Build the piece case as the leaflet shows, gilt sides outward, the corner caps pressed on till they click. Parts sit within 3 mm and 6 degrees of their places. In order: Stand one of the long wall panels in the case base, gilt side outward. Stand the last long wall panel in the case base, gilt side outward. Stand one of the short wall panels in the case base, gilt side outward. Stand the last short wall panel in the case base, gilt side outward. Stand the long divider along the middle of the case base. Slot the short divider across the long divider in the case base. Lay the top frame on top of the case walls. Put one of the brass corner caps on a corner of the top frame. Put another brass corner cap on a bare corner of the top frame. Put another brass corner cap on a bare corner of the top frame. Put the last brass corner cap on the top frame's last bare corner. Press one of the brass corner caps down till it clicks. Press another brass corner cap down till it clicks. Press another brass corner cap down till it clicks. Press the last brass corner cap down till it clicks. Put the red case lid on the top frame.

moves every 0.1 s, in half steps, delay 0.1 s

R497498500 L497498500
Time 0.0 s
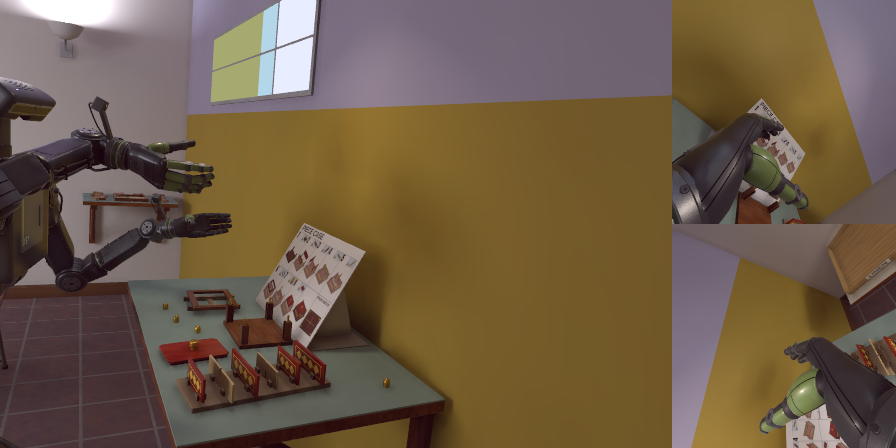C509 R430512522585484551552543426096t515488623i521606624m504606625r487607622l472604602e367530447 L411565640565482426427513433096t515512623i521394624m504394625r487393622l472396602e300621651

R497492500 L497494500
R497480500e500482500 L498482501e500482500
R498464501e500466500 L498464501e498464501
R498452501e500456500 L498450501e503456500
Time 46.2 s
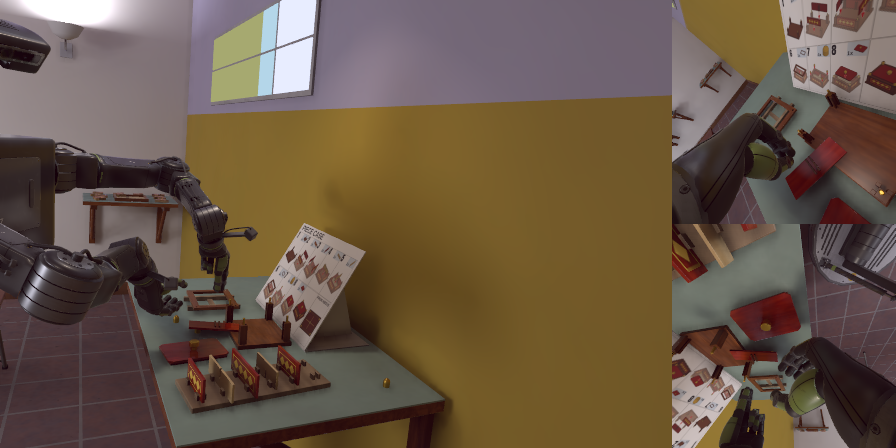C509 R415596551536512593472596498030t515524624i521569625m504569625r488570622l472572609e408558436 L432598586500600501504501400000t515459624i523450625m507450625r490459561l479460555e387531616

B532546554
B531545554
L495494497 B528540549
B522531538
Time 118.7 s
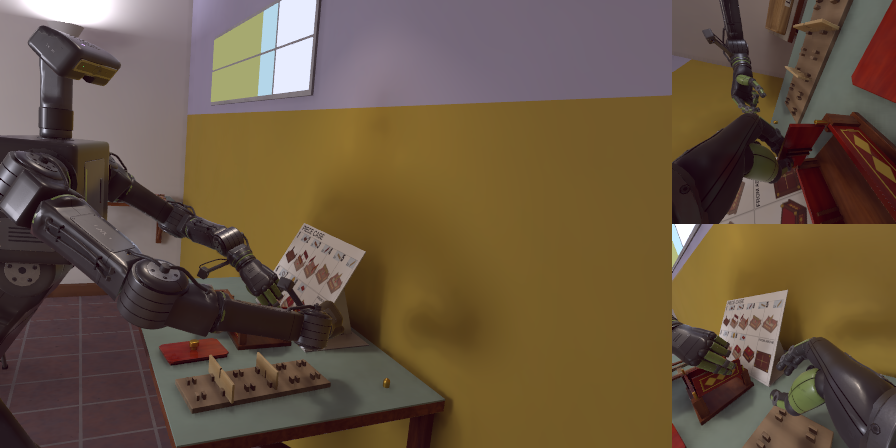C509 R493601532461560570568467566030t515525624i524570626m506570626r490540566l478539560e433562448 L471608571557580518460508591001t514462624i522445626m505445625r490459566l478461560e384568640

hold
hold
L500494500500500497500
L500490500
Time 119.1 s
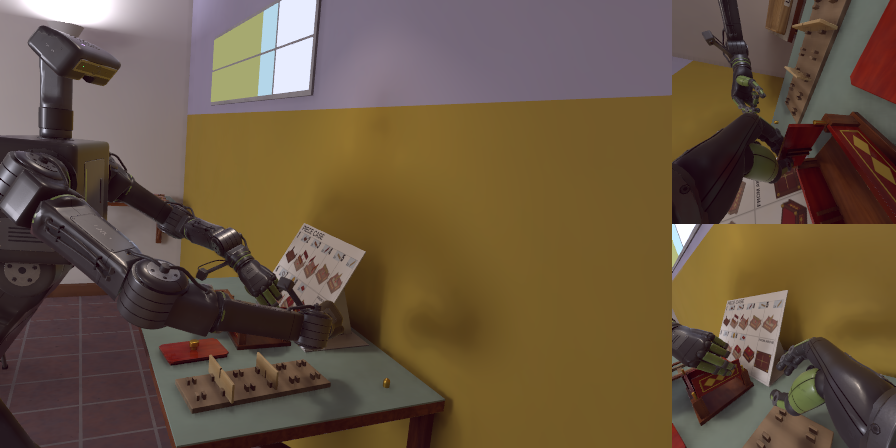C509 R493601532461560570568467566030t515525624i524570626m506570626r490540566l478539560e433562448 L470608571558580518460508591001t514462624i522445626m505445625r490459566l478461560e383568640

L498492501499500498500
hold
L498502501500500497500
L497506500502500496500
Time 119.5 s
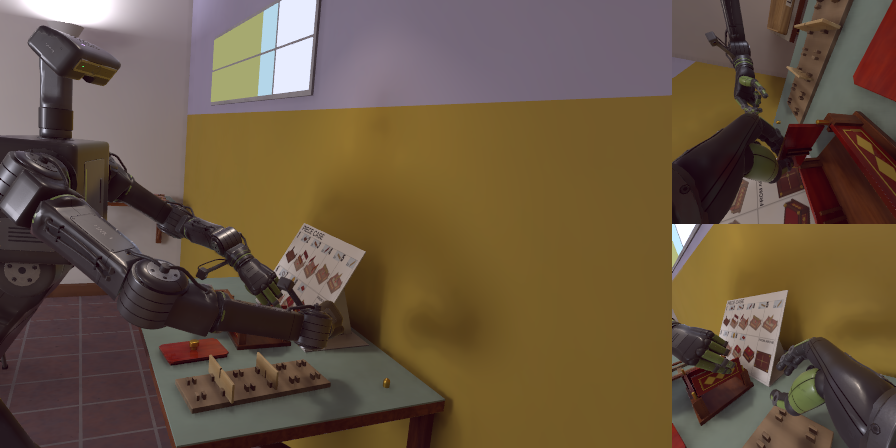C509 R493601532461560570568467566030t515525624i524570626m506570626r490540566l478539560e433562448 L471607571559579518460509591001t514462624i522445626m505445625r490459566l478461560e383568641

L494506499503500495500
L493502498504500492500
hold
L496498498
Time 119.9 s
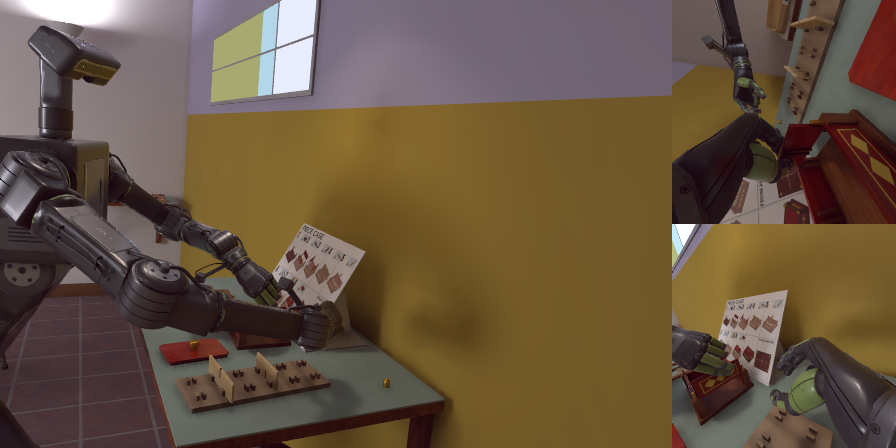C509 R493601532461560570568467566030t515525624i524570626m506570626r490540566l478539560e433562448 L470609571562576519461509592001t514462624i522445626m505445625r490459566l478461560e381570640

hold
hold
L497504500
L497510500
L497520500
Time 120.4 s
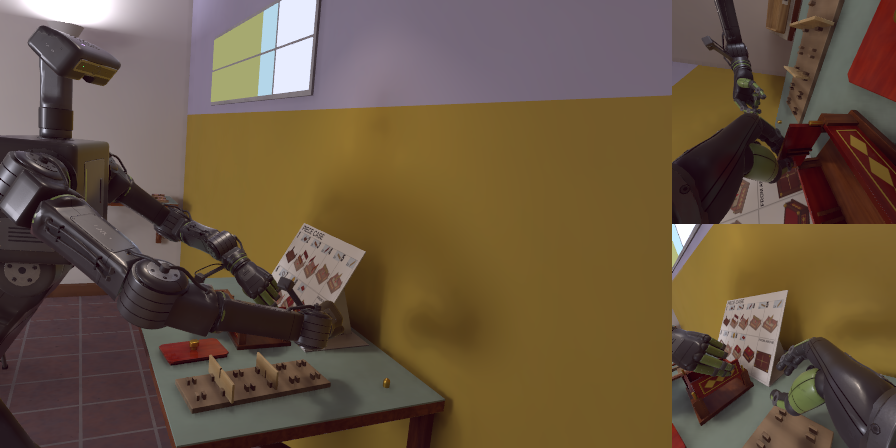C509 R493601532461560570568467566030t515525624i524570626m506570626r490540566l478539560e433562448 L470609571562576519461509592001t514462624i522445626m505445625r490459566l478461560e381571640

L497526500
L498530501498500501500
L497528500
L497524500
